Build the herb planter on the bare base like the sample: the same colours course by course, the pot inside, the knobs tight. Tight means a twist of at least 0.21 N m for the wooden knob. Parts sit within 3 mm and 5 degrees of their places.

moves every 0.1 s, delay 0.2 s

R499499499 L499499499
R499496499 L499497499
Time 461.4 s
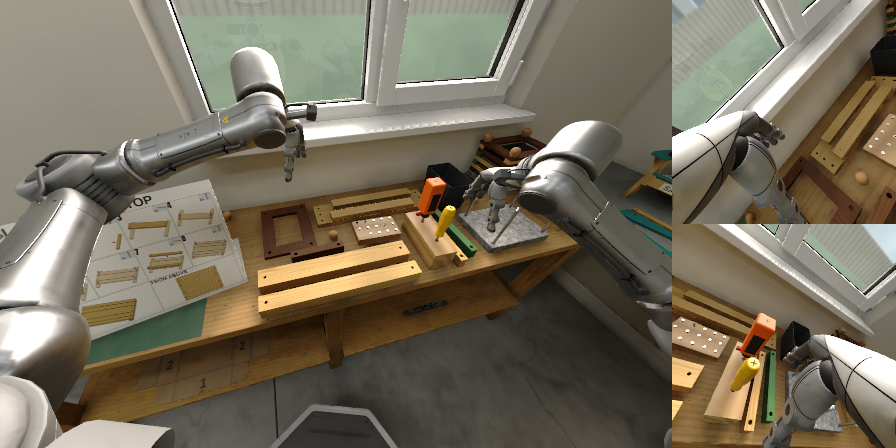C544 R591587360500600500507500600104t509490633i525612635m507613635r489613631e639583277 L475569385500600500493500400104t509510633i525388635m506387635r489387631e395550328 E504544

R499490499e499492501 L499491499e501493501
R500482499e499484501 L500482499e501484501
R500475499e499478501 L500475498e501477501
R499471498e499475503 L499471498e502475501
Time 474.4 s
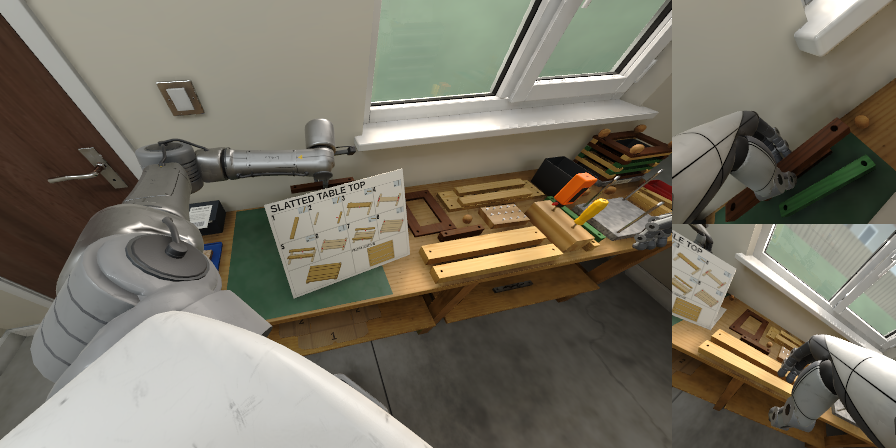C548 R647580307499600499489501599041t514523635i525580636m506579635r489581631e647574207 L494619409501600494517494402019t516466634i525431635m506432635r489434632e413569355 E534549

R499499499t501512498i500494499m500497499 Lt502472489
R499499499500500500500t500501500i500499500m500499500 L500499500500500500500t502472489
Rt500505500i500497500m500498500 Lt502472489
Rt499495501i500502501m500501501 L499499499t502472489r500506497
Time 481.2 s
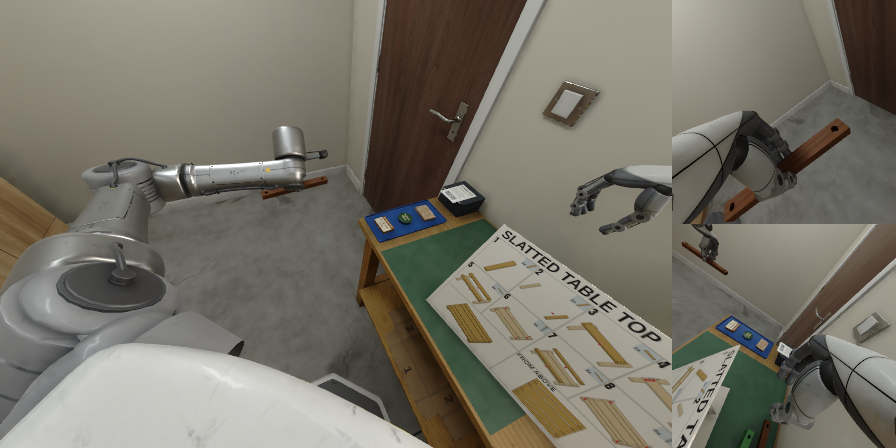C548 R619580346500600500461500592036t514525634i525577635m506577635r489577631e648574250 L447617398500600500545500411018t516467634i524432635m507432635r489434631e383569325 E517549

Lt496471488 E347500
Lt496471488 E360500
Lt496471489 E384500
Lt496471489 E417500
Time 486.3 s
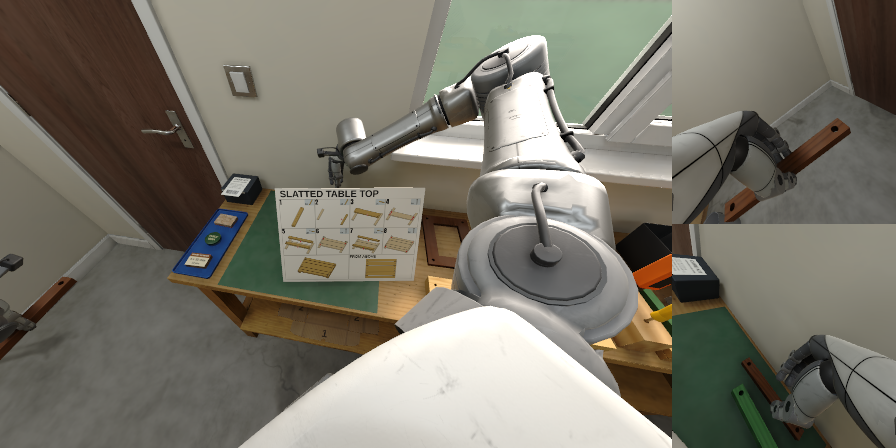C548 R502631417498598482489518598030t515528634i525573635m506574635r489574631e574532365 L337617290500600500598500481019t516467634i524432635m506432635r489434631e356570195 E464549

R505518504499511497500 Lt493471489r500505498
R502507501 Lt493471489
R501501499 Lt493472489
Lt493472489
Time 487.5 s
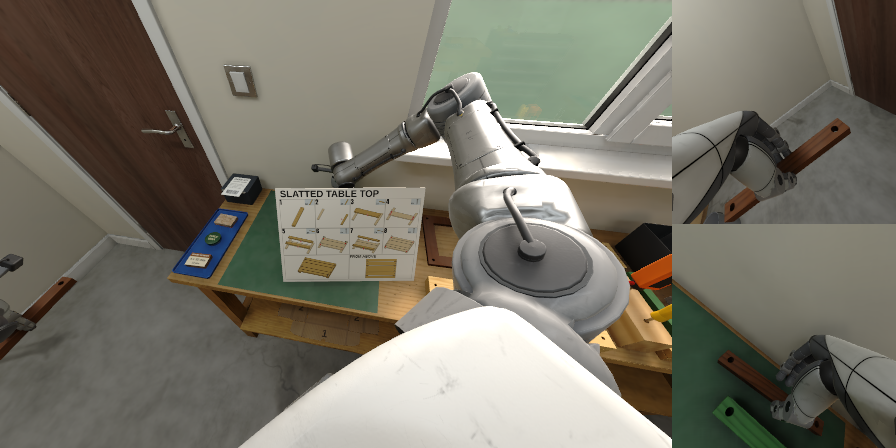C548 R503652423498598479510521597029t515528634i525573635m506573635r489574631e563546368 L337617290500600500598500481019t516467634i524432635m506432635r489434631e356569195 E464549

R501509500e493507501 Lt492471489
Lt492472489
Ri500501500m500503501 Lt492472489
Rt500502500i500498500m500498500r500497500 Lt492472489i499517494
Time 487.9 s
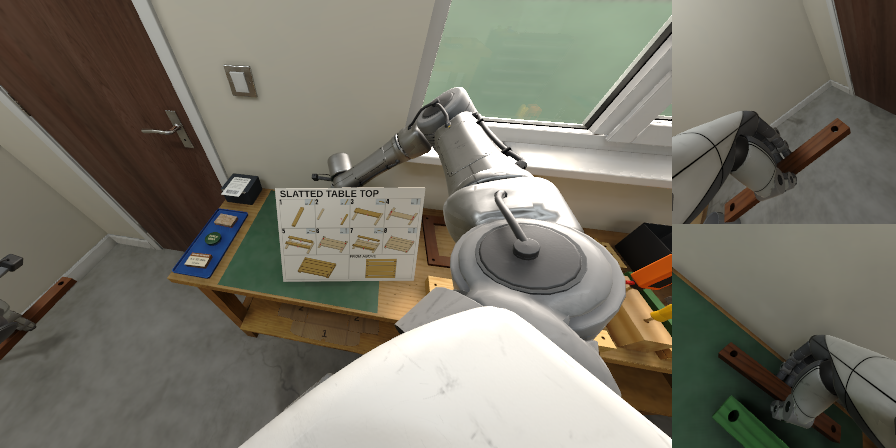C548 R503658424498598480511520597028t515528634i525572635m506572635r489574631e561549369 L337617290500600500598500481019t516467634i524432635m506432635r489434631e356569195 E464549

Rt501504500i500496500m500496500r500495500 Lt492472489
Rm500495500r500495500 Lt492471488
Rt501504500i500496500m500496500r500495500 Lt492471488i497516494
Rt500504499i500498499m500500499r500495500 Lt492472489
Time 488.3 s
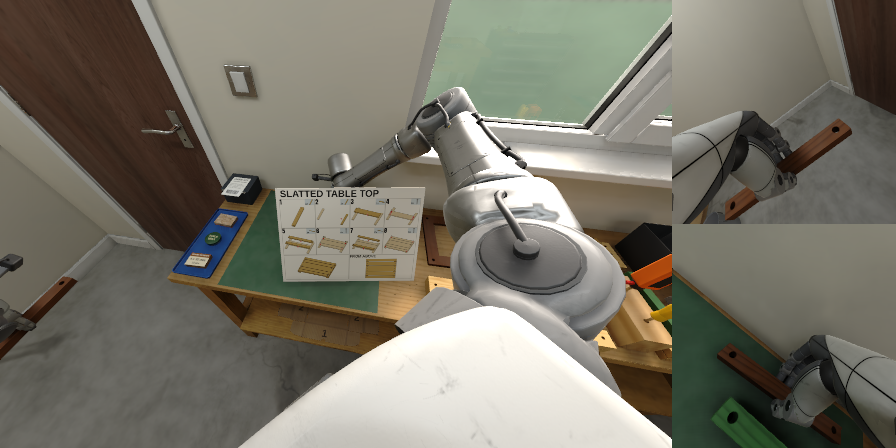C548 R503658424498598480511520597024t515530634i525570635m506569635r489570631e561549369 L337617290500600500598500481019t516467634i526432635m506432635r489434631e356569195 E464549

Rt501517495i499492497m500497498 Lt492471489
Rt503528490i498486495m500493497r500496499 Lt492471489i498517494
R501500498t503531488i498484495m500491497r500495498 Lt492471489
Rt503530489i498483495r500494498 Lt492471489
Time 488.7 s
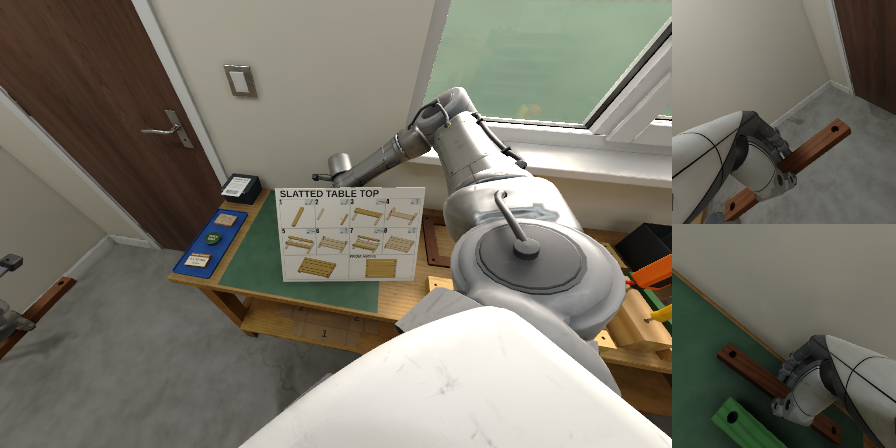C548 R503658424498598480510520597020t516532634i524569635m507568635r489567632e561549369 L337617290500600500598500481019t516467634i525432635m506432635r489434631e356569195 E464549

Rt503529489m499491497 Lt492471489
Rt503529489i498483494 Lt492471488
Rt503530489 Lt492471489
Rt503530489 Lt492471489
R501495499t503530488 L505497502500503500500t492471489
R501484499t503530488 L513492508500508500500t492471489
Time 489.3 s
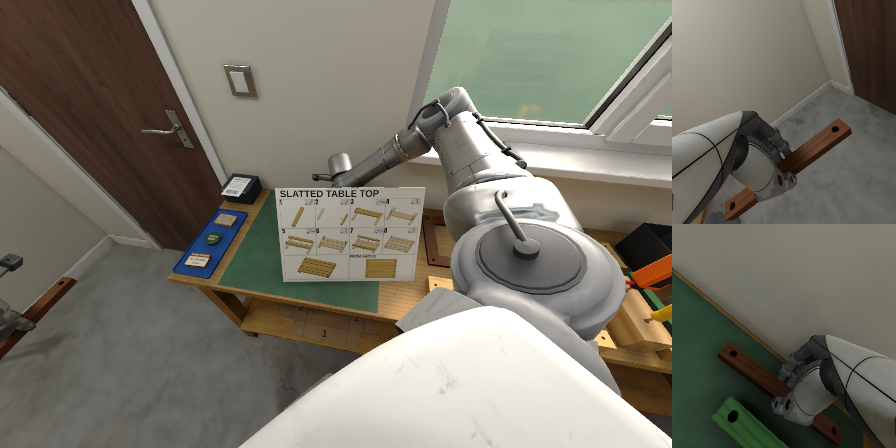C548 R503658424498598480510520597019t516533634i524568635m506568635r489566631e561549369 L337617290500600500598500481019t516467634i525432635m506432635r489434631e356569195 E464549

R498468498t502530488 L523486515500514500500t492471489
R493454495501500500500t502530488 L533480522500520500500t492471489
R488446492502500500500t502529488e505469498 L539477526500525500500t492471489
R485445491502500500500t502529488e501469498 L541475529501527500500t492471489
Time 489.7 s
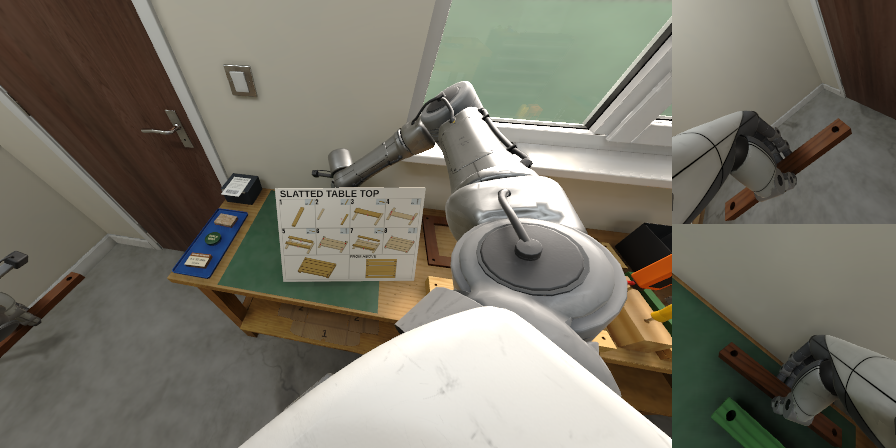C548 R503652423498598479511521597019t516533634i524568635m506568635r489566631e563545368 L342615293500600500596500471019t516467634i525432635m506432635r489434631e356569196 E464549

R484445490502500500500t502529489i499483494e501470497 L542476529501527499500t492471489
R485445489502500499500t502529489e499473497 L541476529500526499500t492471489
R485445487502500499500t502529489e499472496 L541475529500526499500t492471489
R486446485503500499500t502529489e501474495 L542475528500526500500t492471489
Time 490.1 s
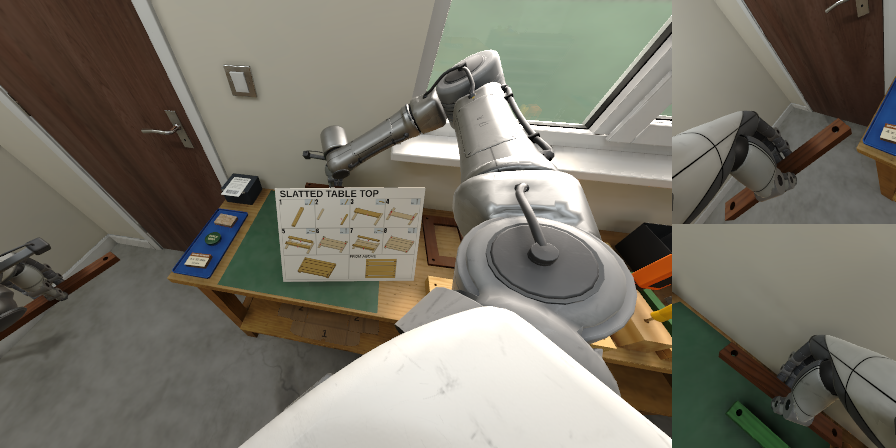C548 R496628420498599483511517598019t516533634i524568635m506568635r489566631e567530367 L360604307500600500576500435019t516467634i525432635m506432635r489434631e355565206 E464549

R485448479504500500500t502529489e500476495 L542475528501527500500t492471489
R485453471505500499500t501529489e499478495 L542475528501527499500t492471489
R482458464505500499500t501529489e495480496 L541475529501526499500t492471489
R477463461504500499500t501529489e488482498 L541475529500526499500t492471489
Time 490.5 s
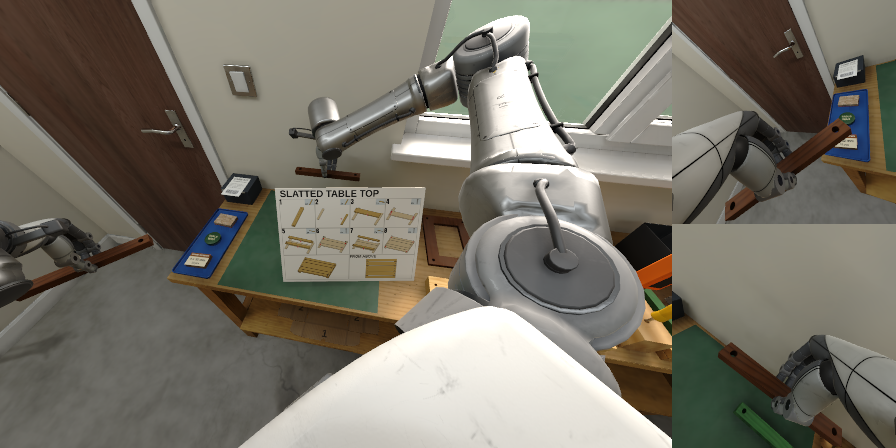C548 R491607413498599489511512599019t516533634i525568635m506568635r489566631e568519364 L377595318499600499548500412019t516467634i526432635m506432635r489434631e355561217 E464549

R472466462503500499500t501529489e481483500 L540476528500526499500t492471489
R469468463503500499500t501529489e475484501 L537477527501525499500t492471489
R468469463503500499500t501529489e472485501 L532480523501521499500t492471489
R469470464503499499500t501529489e470482499 L525484517501516499500t492471489
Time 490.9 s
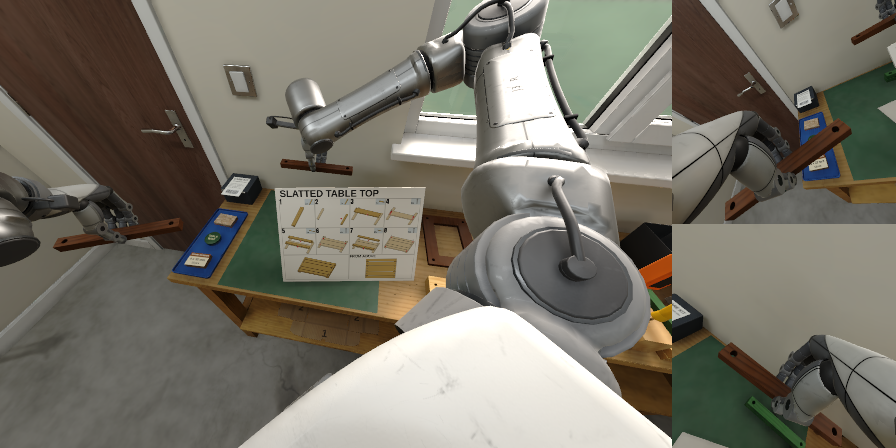C548 R481593399499600495511505599019t516533634i525568635m506568635r489566631e563512363 L393585330500600499513499401019t516467634i526432635m506432635r489434631e356557231 E464549

R473473468502499499500t501529489e472485499 L516490509501510500500t492471489
R480480476502500500500t501529489e478489499 L507495503t492471489m500507497
R488487485t501529489 Lt492471489
R495494493t501529489 L501499499500500499500t492471489
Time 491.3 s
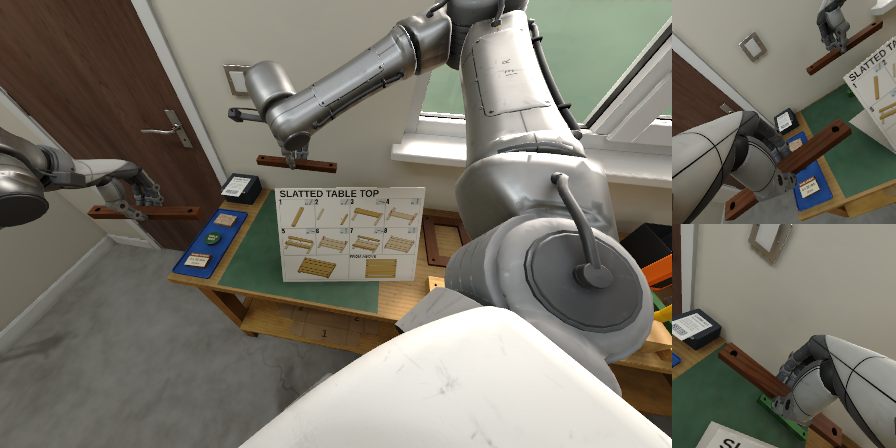C548 R471583387500600499511501599019t516533634i525568635m506568635r489566631e555507363 L402580337500600499493499400019t516467634i526432635m506432635r489434631e358555237 E464549

Rt501529489 L501499499t492471489
Rt501529489 Lt492471489
R501499499t500529489 Lt492471489
Rt500529489 Lt492471489 B499499499
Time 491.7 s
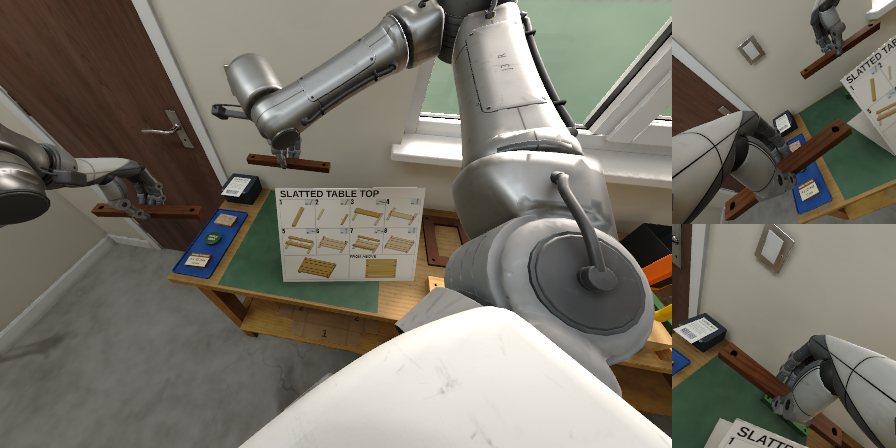C548 R467580384500600500511500599019t516533634i525568635m506568635r489566631e552505363 L403580337501600500492500400019t516467634i526432635m506432635r489434631e358555237 E464549

Rt500529489 Lt492471489 B495495496
Rt500529489 Lt492471488 B488488491
Rt500529489 Lt492471488 B480480485
Rt500529489 Lt492471489 B473474479
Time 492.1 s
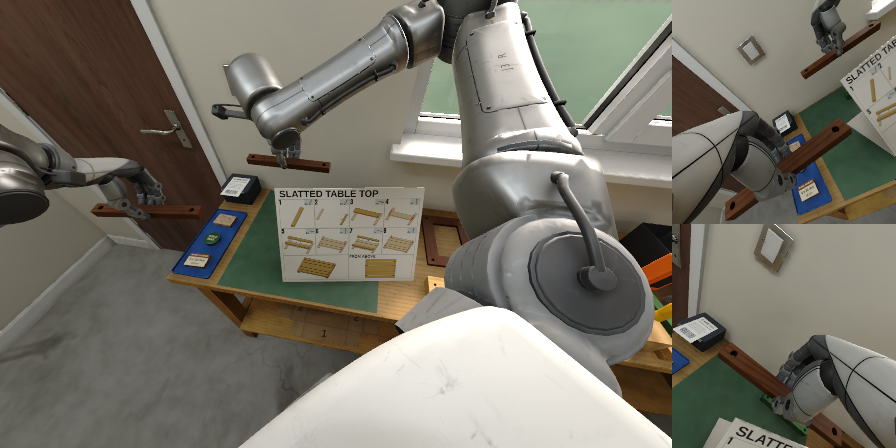C548 R468580383500600500511500599019t516533634i525568635m506568635r489566631e553505362 L403580337501600500492500400019t516467634i526432635m506432635r489434631e359555237 E464549

Rt500529489 Lt492471489 B467468474
Rt500529489 L503498500500500501500t492471489 B462463470
Rt500529489 Lt492471489 B457458467
Rt500529489 Lt492471489 B453455464
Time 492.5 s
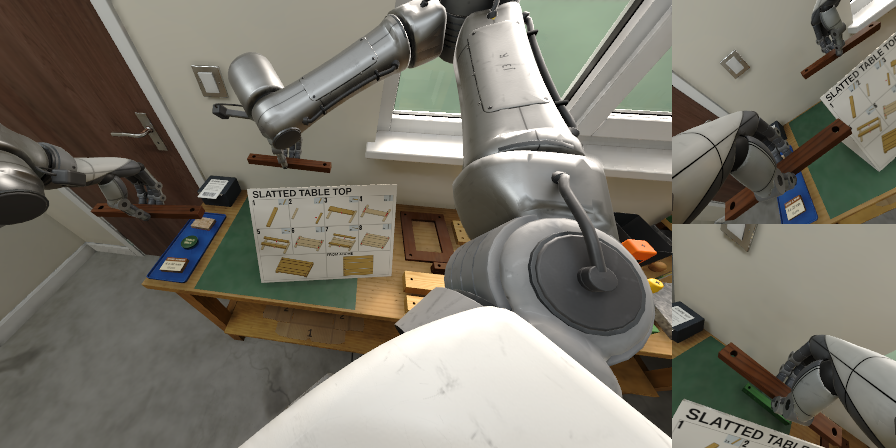C548 R468580383500600500511500599019t516533634i525568635m506568635r489566631e553505362 L403580337501600500492500400019t516467634i526432635m506432635r489434631e359555237 E464549

Rt500529489 L502499499t492471489 B450452462
Rt500529489r500494498 Lt492471489 B448450460
Rt500529489 Lt492471489 B446449458
Rt499529489 Lt492471489 B446450458
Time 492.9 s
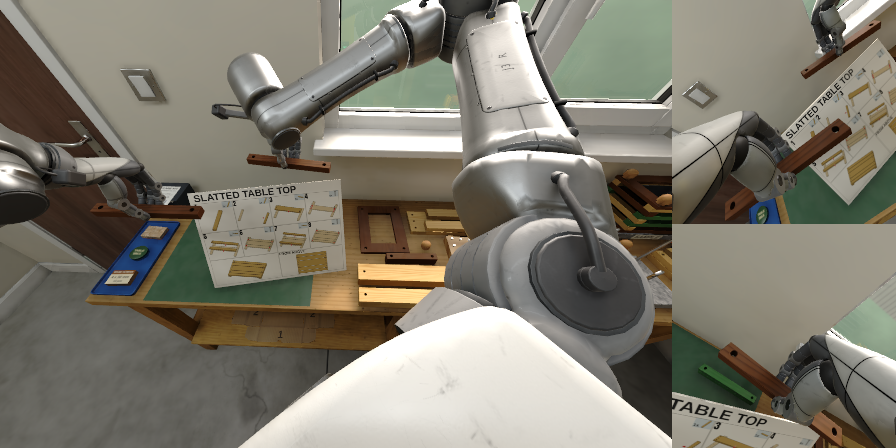C548 R468580383500600499511501599019t516533634i525568635m506568635r489566631e558505361 L403580337500600500492500400019t516467634i526432635m506432635r489434631e363555239 E464549

Rt499529489 Lt492471489 B448451460
Rt499529489 Lt492471489 B450452462
Rt499529489 Lt492471489 B453455464
Rt499529489 Lt492471489 B457459467
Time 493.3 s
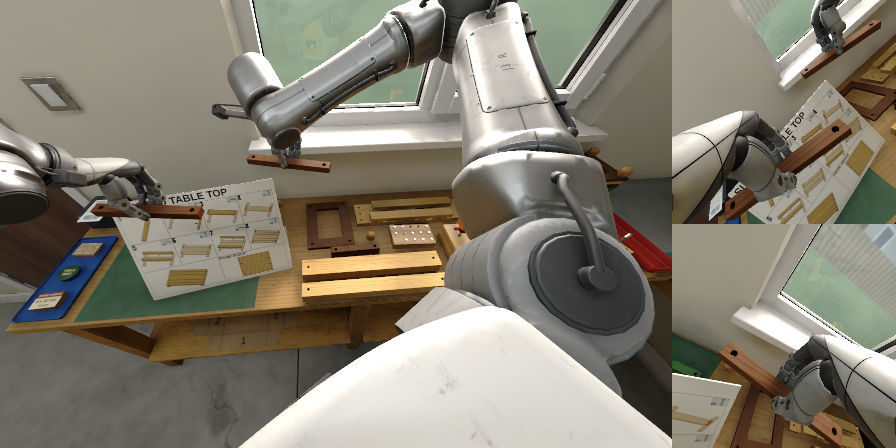C548 R467580383500600499511501599019t516533634i525568635m506568635r489566631e551505362 L402580337500600500492500400019t516467634i526432635m506432635r489434631e358555237 E464549

Rt499529489 Lt492471489 B463464471
Rt499529489 Lt492471489 B468469475
Rt499529489 Lt492471489i497518493 B474475479
Rt499529489 Lt492471489 B481482485
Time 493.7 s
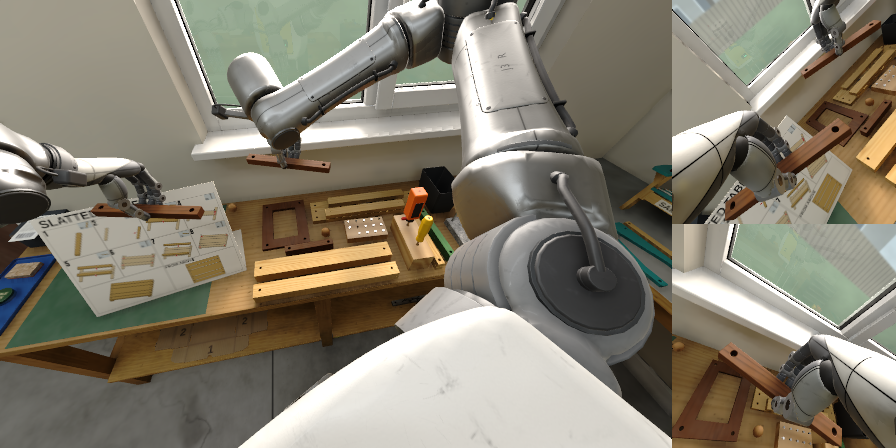C548 R467580384500600499511501599019t516533634i525568635m506568635r489566631e554505362 L402580337500600500492500400019t516467634i526432635m506432635r489434631e359555238 E464549

Rt499529489 Lt492471489 B489488491
R498499499500500499500t499529489 Lt492471489
Rt499529489 Lt492471489 B498494497
Rt498529489 Lt492471489 B495488493
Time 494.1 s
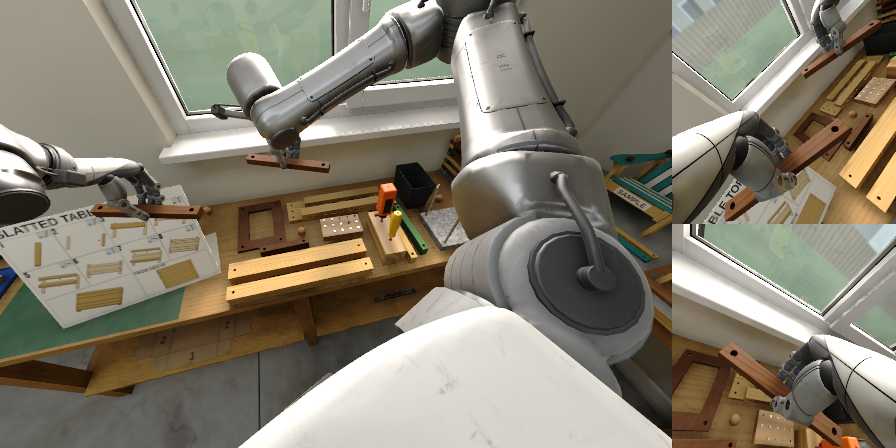C548 R467580384500600499511501599019t516533634i525568635m506568635r489566631e550505363 L402580337500600500492500400019t516467634i525432635m506432635r489434631e357555237 E464549

Rt498529489 Lt492471489 B491478487
R508498499t498529489 Lt492471489 B487469482
Rt498529489 Lt492471489 B483460477
Rt498529489 Lt492471489 B480452473
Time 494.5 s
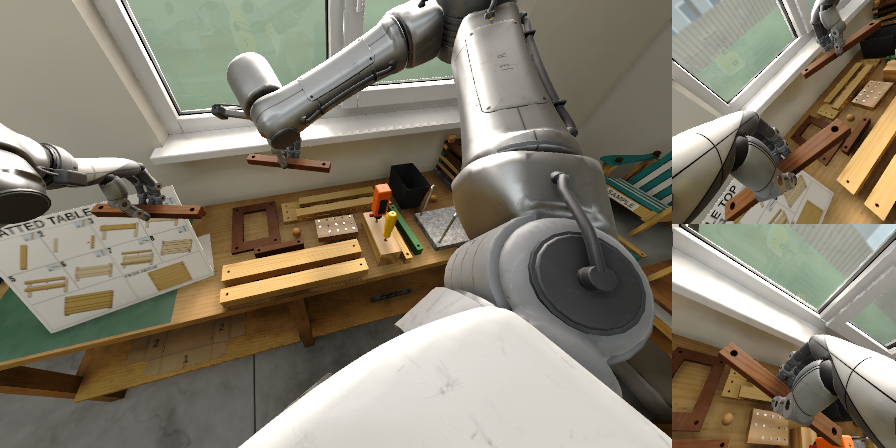C548 R468580384501600499511500599019t516533634i525568635m506568635r489566631e554505363 L403581337501600500492500400019t516467634i525432635m506432635r489434631e361555238 E465549

Rt498529489 Lt492471489 B478446470
Rt498529489 Lt492471489 B476442467
Rt498529489 L501499499t492471489 B473438464
Rt498529489 Lt492471489 B471435462
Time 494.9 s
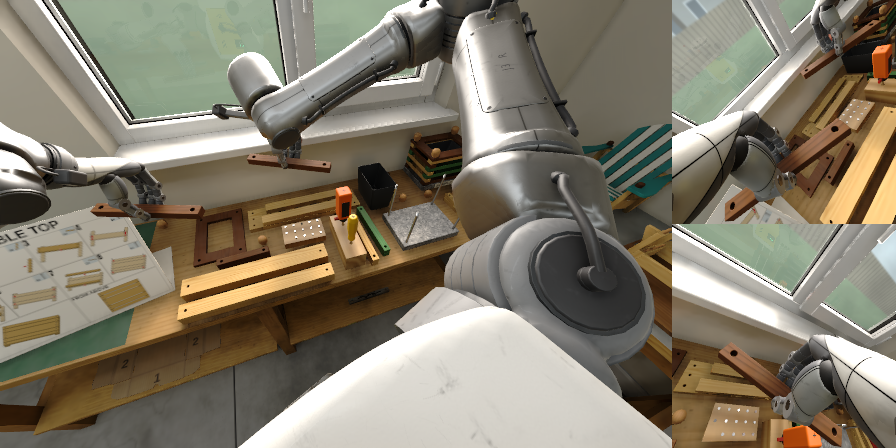C548 R468580384501600499511501599019t516533634i525568635m506568635r489566631e552505362 L403580337500600500492500400019t516467634i525432635m506432635r489434631e359555237 E464549

Rt498529489 Lt492471489 B471433461
Rt498529489 Lt492471489 B471432461
Rt498528489 Lt492471489 B471433461
Rt498528489 Lt492471489 B472435462
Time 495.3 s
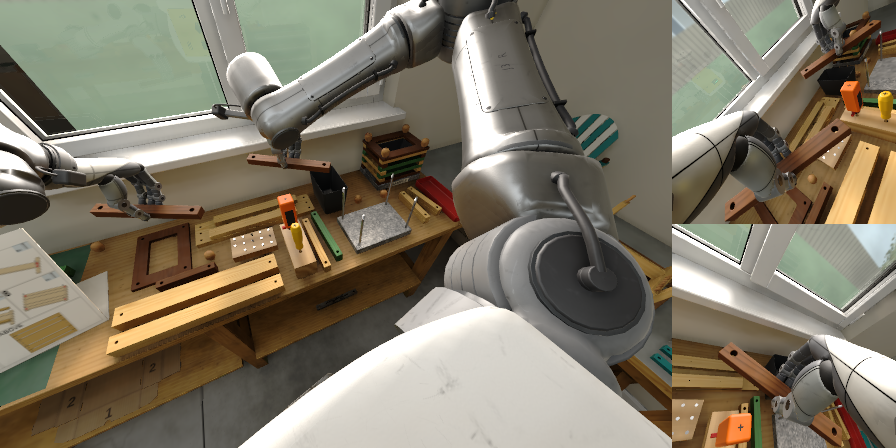C548 R468580383500600499511501599019t516533634i525568635m506568635r489566631e557505363 L403580337500600500492500400019t516467634i525432635m506432635r489434631e362555240 E464549

Rt497528489 Lt492471489 B474439464
Rt497529489m501492496 Lt492471489 B476443467
Rt497529489 Lt492471489 B478449471
Rt497528489 Lt492471489 B481456474
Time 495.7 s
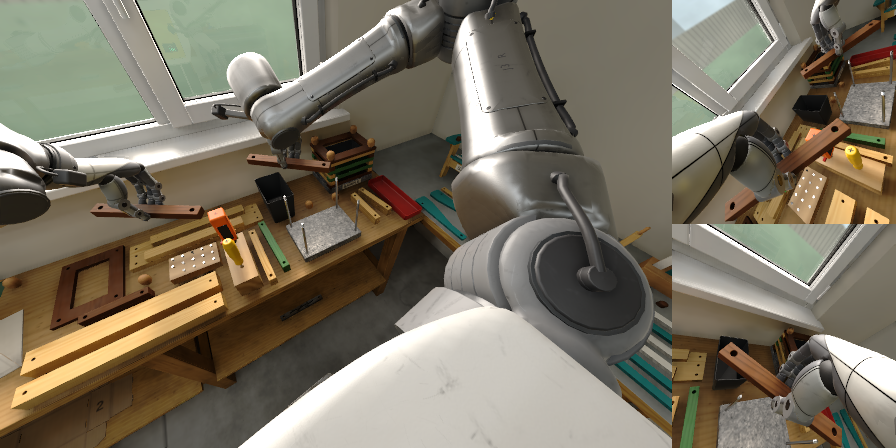C548 R467580383500600499511501599019t516533634i525568635m506568635r489566631e556505362 L402580337500600499492499400019t516467634i525432635m506432635r489434631e361555239 E464549

Rt497528489m499492497 Lt492471489 B485464479
Rt497528489 Lt492471489 B488471483
Rt497529489 Lt492471489 B492480489
Rt497528489 Lt492471489 B496490494
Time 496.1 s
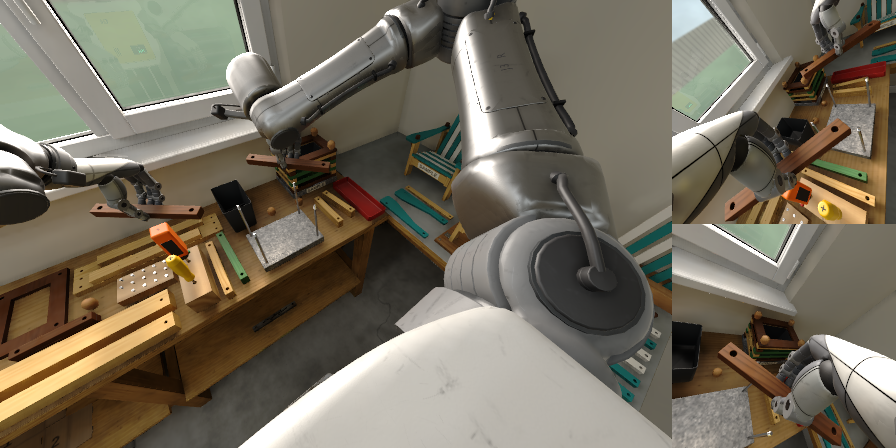C548 R467580383500600499511501599019t516533634i525568635m507567635r489566631e550505362 L402580337500600499492499400019t516467634i525432635m506432635r489434631e357555237 E464549

Rt497528489 Lt492471489
Rt497528489 Lt492471489
Rt497528489 Lt492471489
Rt497528489 Lt492471489
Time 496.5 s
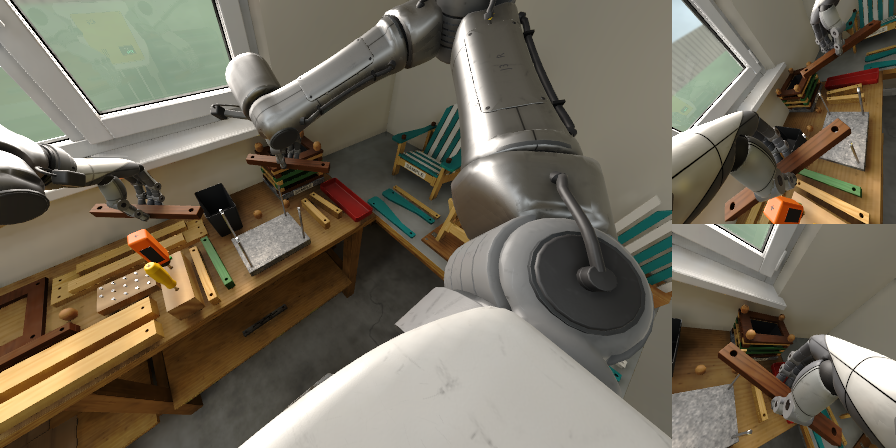C548 R467580383500600499511501599019t516533634i525568635m506568635r489566631e550505362 L402580337500600499492499400019t516467634i525432635m506432635r489434631e357555237 E464549

Rt497528489 Lt492471489
Rt497528489 Lt492471489
Rt497528489 Lt492471489
Rt497528489 Lt493471489
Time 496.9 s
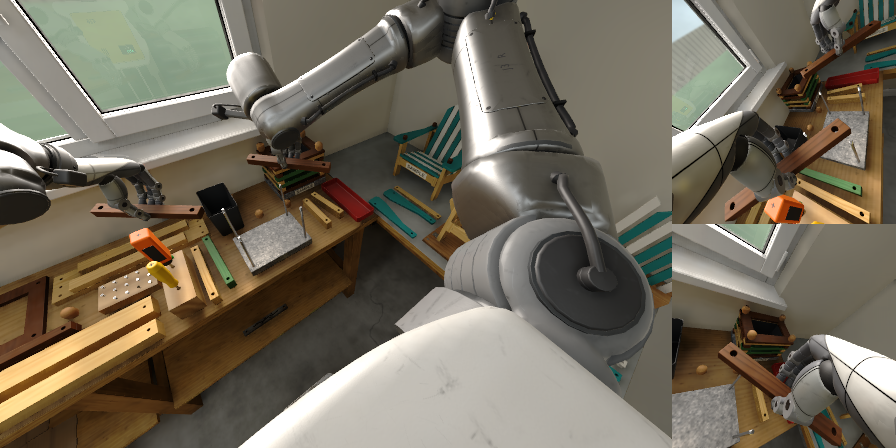C548 R468580384500600499511501599019t516533634i525568635m506568635r489566631e552505362 L402580337500600500492500400019t516467634i525432635m506432635r489434631e358555237 E464549

Rt497528489 Lt493471489
Rt497528489 Lt493471489
Rt496528489 Lt493471489 E503500
Rt496528489 Lt493471489 E521500
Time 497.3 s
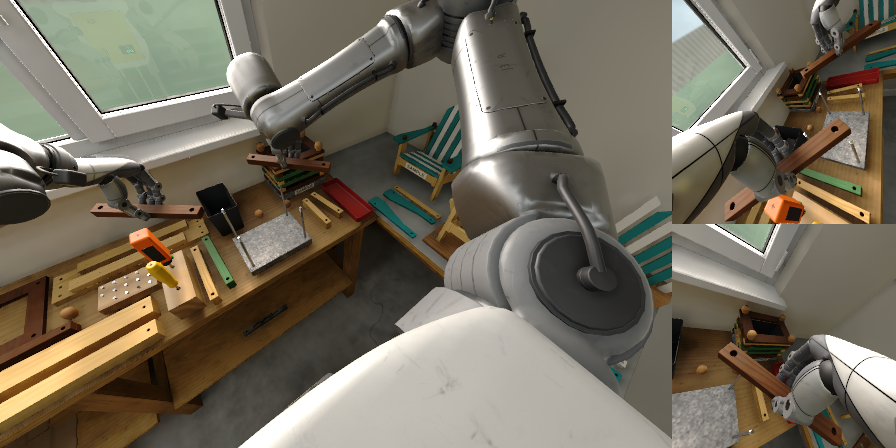C548 R468580384500600499511501599019t516533634i525568635m506568635r489566631e552505362 L402580337500600500492500400019t516467634i525432635m506432635r489434631e358555237 E464549

Rt496528489 Lt493471489 E552500
Rt496528489 Lt493471489 E586500
Rt496528489 Lt493471489 E609500
Rt496528489 Lt493471489 E614500
